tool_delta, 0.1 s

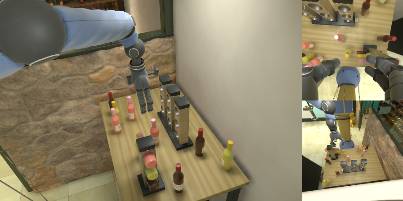R -84 628 793, 2 100 1, 30 0 -95, 61, tips 0 -42 177, 15 41 178, -15 42 178. Base. Camera 1010, -5 61 79, 100 8 0

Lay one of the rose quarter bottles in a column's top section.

R521467514500500498481t500509500i500491500m500491500
